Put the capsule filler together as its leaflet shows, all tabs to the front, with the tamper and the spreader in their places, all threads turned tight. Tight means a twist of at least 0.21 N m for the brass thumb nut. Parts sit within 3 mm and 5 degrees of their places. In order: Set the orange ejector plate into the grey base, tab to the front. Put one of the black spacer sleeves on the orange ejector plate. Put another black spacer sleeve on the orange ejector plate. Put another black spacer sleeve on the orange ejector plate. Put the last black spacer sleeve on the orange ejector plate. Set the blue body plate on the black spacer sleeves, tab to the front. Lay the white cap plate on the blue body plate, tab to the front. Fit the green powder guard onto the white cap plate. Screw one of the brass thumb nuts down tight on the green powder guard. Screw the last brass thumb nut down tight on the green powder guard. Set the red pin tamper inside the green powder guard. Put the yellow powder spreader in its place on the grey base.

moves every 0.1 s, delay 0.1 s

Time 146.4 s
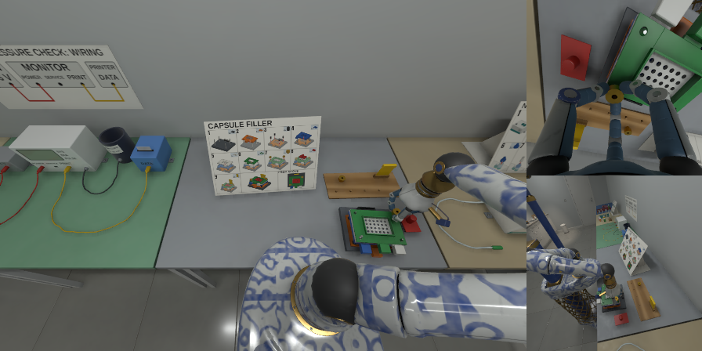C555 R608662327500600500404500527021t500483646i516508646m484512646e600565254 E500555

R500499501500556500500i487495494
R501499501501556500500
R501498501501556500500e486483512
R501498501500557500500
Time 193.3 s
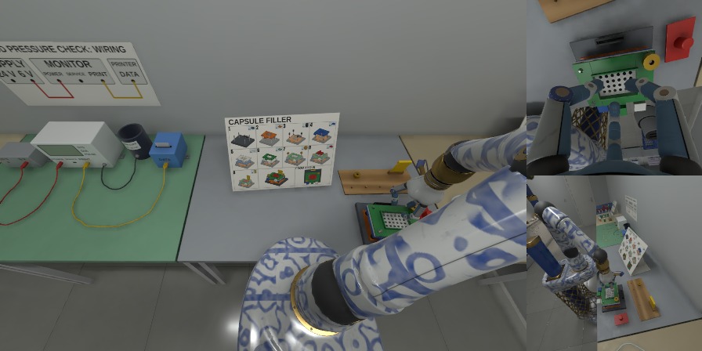C555 R608652328500600500573500431037t500473647i523513647m478514647e568538279 E500555

hold
hold
hold
hold
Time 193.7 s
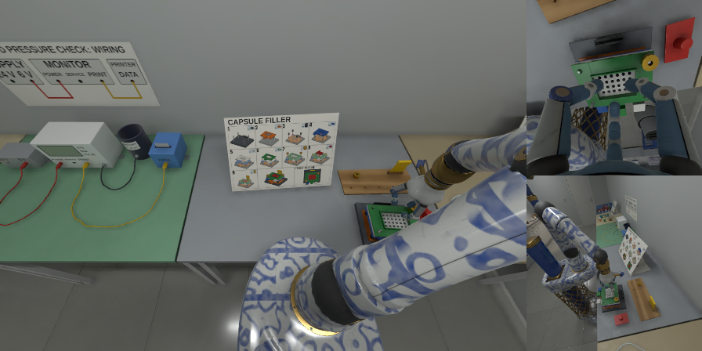C555 R608652327499600500573500431037t500473647i523513647m478514647e568539279 E500555

R498504510t500499500i500501500m499500500
R494508521500499500500
R491515538500497500500m499500500
R488520549500495500500
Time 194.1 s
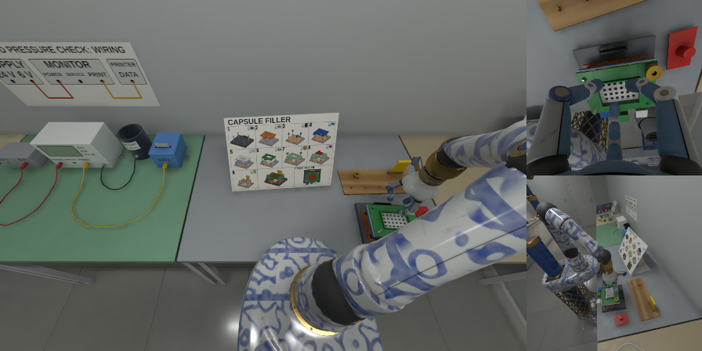C555 R606654333499600499573500432038t500473647i523514647m477514647e569540281 E500555

R485523557500494500500
R484523558501493499500e515525538
R485523558501493499500
R486523558501494499500
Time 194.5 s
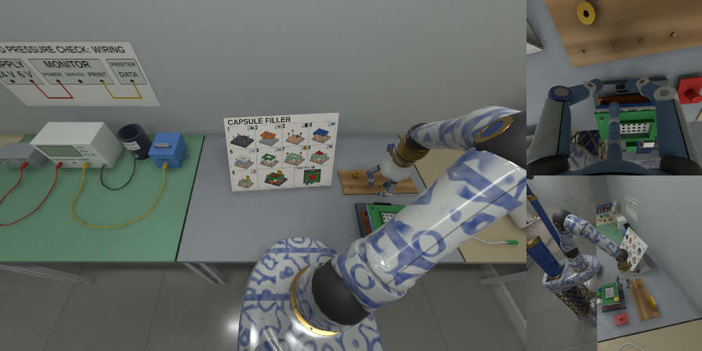C555 R600664356500600499579500439039t500472647i523514647m477514647e576549296 E500555

R487521553501495500500
R488518546501496500500
R491512532501497499500
R495507521
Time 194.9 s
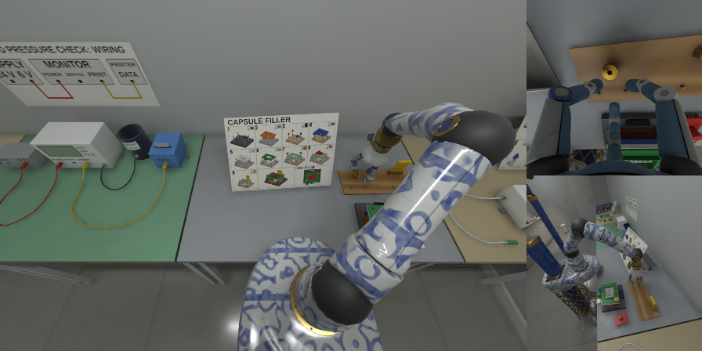C555 R595672377499600499583500444039t500472647i523514647m477514647e578561312 E500555

R498503509
hold
hold
hold
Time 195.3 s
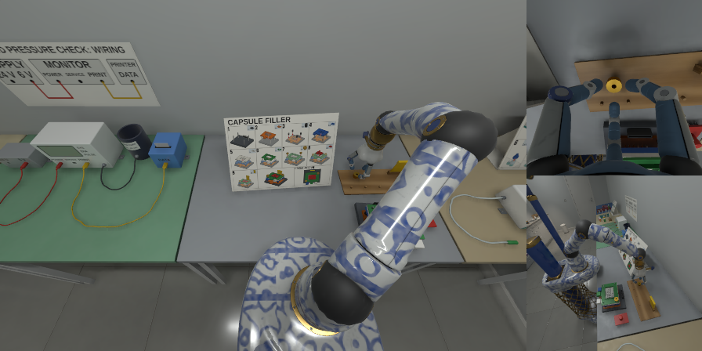C555 R594673380500600499584499445039t500472647i523514647m477514647e577564316 E500555

hold
R501507500e506505499
R501514499501500501500e507508501
R500516499e505508503
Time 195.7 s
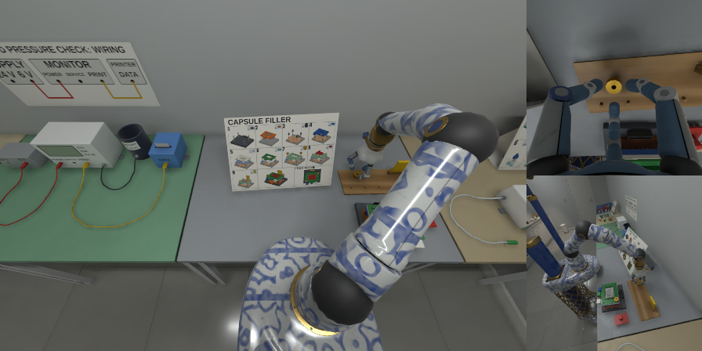C555 R594675380500600500584500445039t500472647i523514647m477514647e578565316 E500555

R499514499e502506504
R500508500e501504503
R500503500e501502501
hold
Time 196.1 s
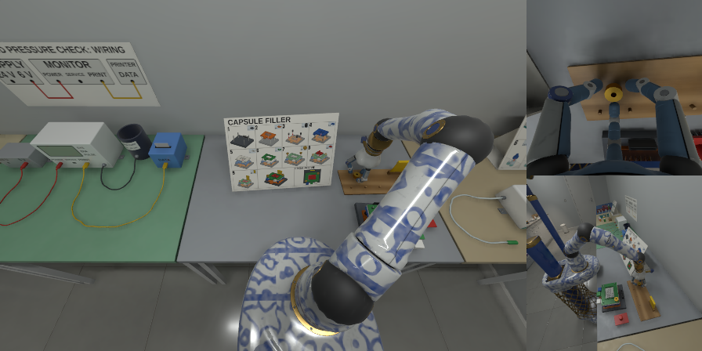C555 R594680380499600500584501445039t500472647i523514647m477514647e579568317 E500555

R500500499
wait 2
Rt500506500i496497500m505497500
hold
Rt500506500i496497500
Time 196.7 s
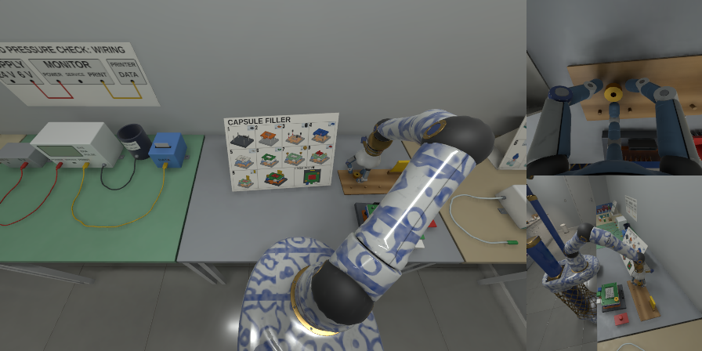C555 R594680380499600500584501445037t500474647i523513647m477513647e580568317 E500555

Rt500506500i495497500m505497500
Rt500506500i495497500m505497500
Rt500501500i495497500m502498500
Rt500504498i497498498m504497498
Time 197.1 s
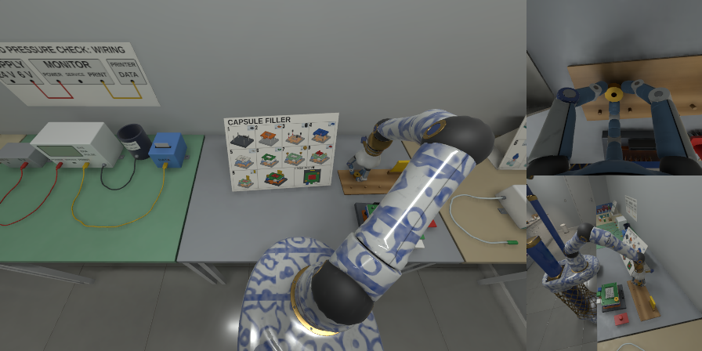C555 R594680380499600500584501445024t500481648i518510647m482511647e580568317 E500555

Rt500508496i492495495m509494495
Rt500510495i490494494m511493494
hold
R500494500500498500500t500509496i491495496
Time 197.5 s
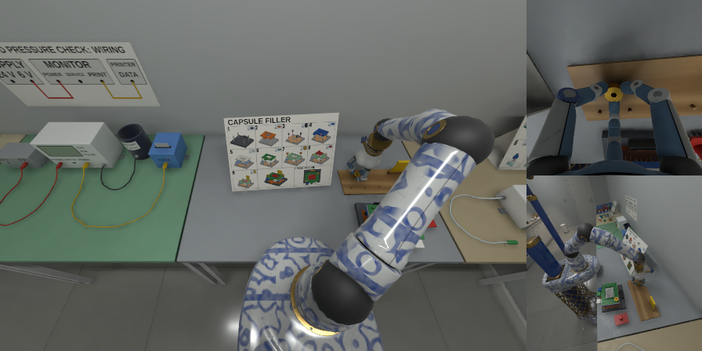C555 R594680380499600500584501445022t500481647i516509646m483510647e580568317 E500555

R500484499500495500500
R499476491500486500500
R498474479500471500500
R497477471500459500500t500510496i490493495m511493494
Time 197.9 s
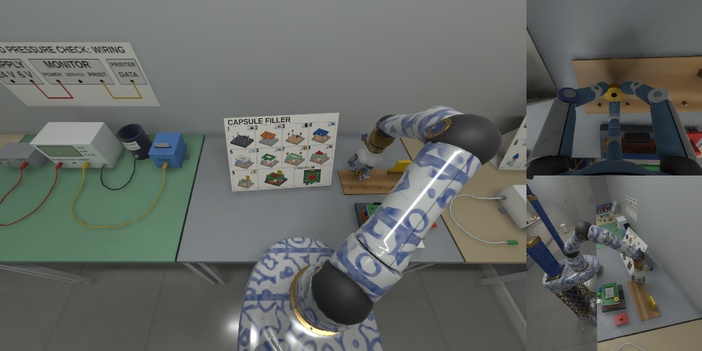C555 R594675379499600501588501453022t500482647i516510646m483510647e579564314 E500555

R497482470499455500500t500511495i488493494m513492493e508483469
R498486471499454500500t500512495i487492493m514491492e509487470
R498489473499454500500e508489472
R497490475499455500500m513491493e507491474
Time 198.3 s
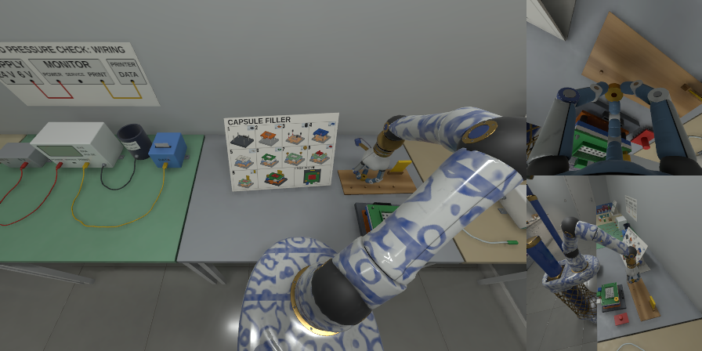C555 R593667367500600500599500513021t500482647i516509646m484510646e582556302 E500555

R497491476499455500500e507493474
R498492476499456501500e507494474
R498492476499455501500e507495474
R498492477500455500500e506495474
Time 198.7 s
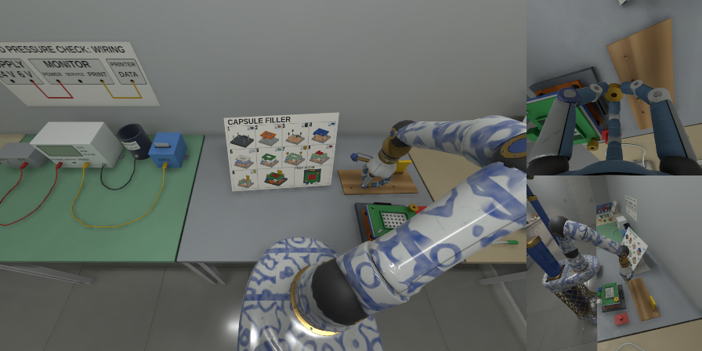C555 R592663356500600500571500570021t500482647i516509646m484510646e584553291 E500555

R498493477500454500500e506496474
R498493476499454500500e506498474
R498493476499454500500e506499473
R497493476499455500500e506500473
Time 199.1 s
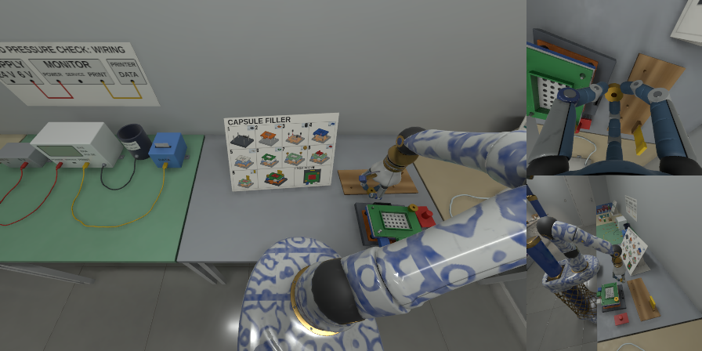C555 R591660347500600500513500599021t500482647i516509646m484510646e586551280 E500555

R497493476499455500500e506501472
R498493475499455500500
R498494474500455500500m512490493
R497494472500455500500e505505466
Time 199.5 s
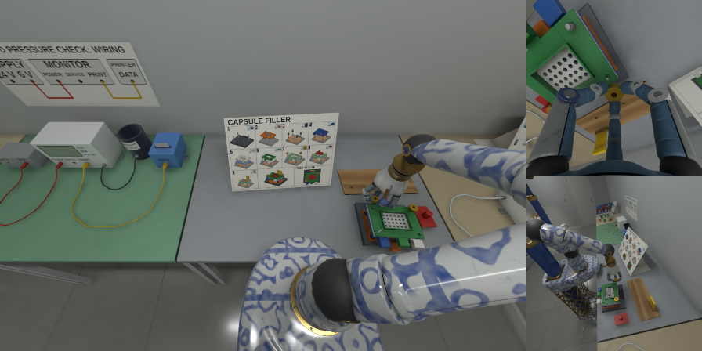C555 R590657337501600500450500587021t500482647i516509646m484510646e588551268 E500555

R497494470499455500500e506508464
R497496469499457500500
R497499469499460500500
R497502474499468500500
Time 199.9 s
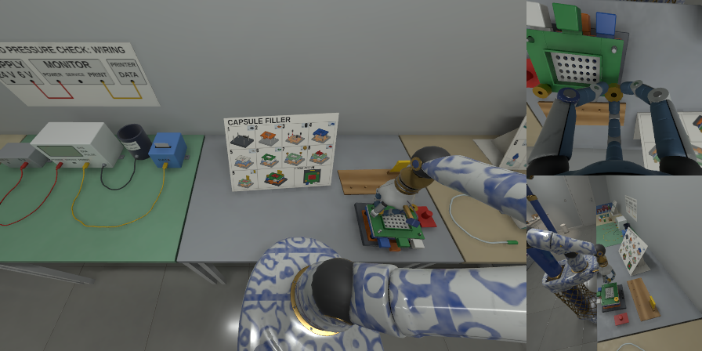C555 R589655324501600500408501540021t500482647i516509646m484510646e590553253 E500555

R498506482500478501500
R499507491500488500500
hold
R500500500499499500500
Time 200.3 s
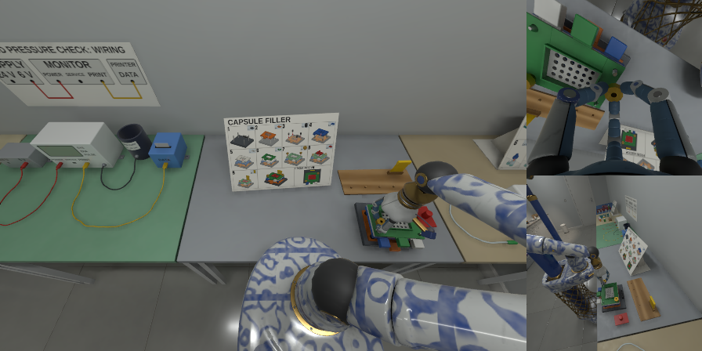C555 R588657316500600501400500506021t500482647i516509646m484510646e590557244 E500555

R500499500
hold
hold
hold
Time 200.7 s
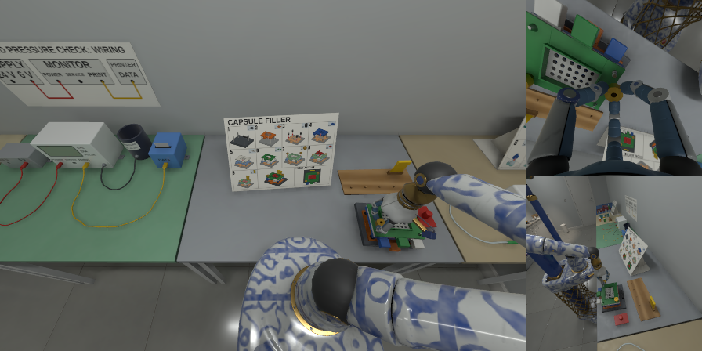C555 R588657316500600500400500505021t500482647i516509646m484510646e591557244 E500555

hold
R502501496500500499500
R503502493i488491494
R504502490501500498500
R504502491
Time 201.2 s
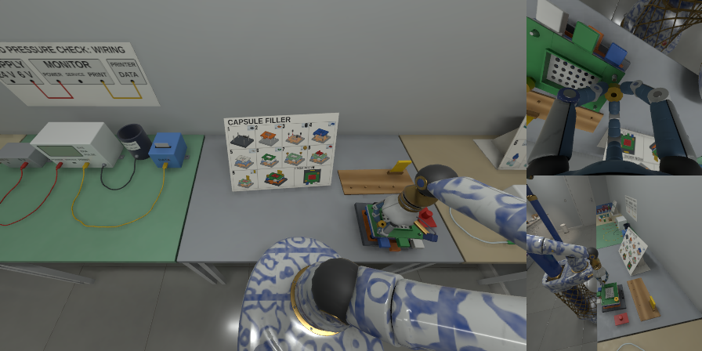C555 R589658314501600500400501505021t500481647i516509646m484510646e590556243 E500555

R502503494
R501504498e502504499
R500505500e503504501
R500505500e503503502
